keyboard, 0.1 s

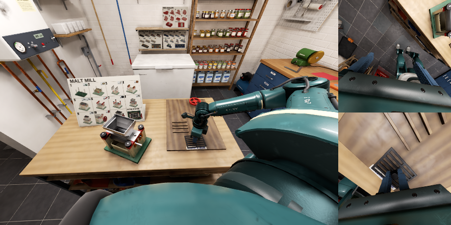R 146 536 362, 1 100 -1, 40 0 92, 18. L -372 203 2, 0 100 0, 85 0 53, 110. Base. Head -32 43. Camera 571, 0 68 73, 100 0 0

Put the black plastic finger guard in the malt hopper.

R> r7 x18
